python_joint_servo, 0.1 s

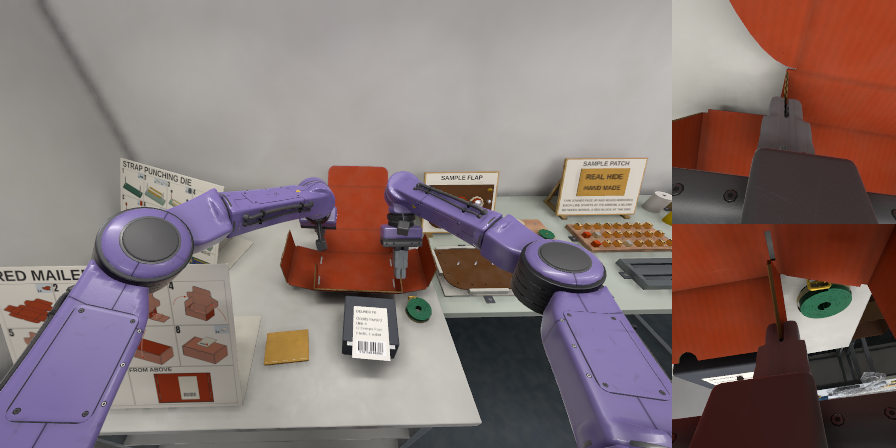R joints 90 23 79 55 -11 -140 90, 532 -180 83, -55 1 -83, -3 -100 1, 2. L joints 107 0 49 58 -57 -58 64, 693 23 87, 44 -3 -90, -9 -100 -1, 2. Torso joints 717. Base. Head -2 42. Camera 134 -2 620, 74 -3 -67, -4 -100 0
right.servo_j([1.572, 0.394, 1.375, 0.956, -0.193, -2.450, 1.563])
right.gripper.move(0.002)
left.servo_j([1.876, 0.007, 0.848, 1.006, -0.987, -1.010, 1.124])
left.gripper.move(0.002)
torso.move(0.717)
base.move(0.000, 0.000, 0.000)
head.move(-0.035, 0.738)

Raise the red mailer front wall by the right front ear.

right.servo_j([1.577, 0.473, 1.383, 1.060, -0.221, -2.373, 1.589])
right.gripper.move(0.000)
left.servo_j([1.869, 0.014, 0.862, 1.004, -0.971, -1.017, 1.102])
left.gripper.move(0.000)
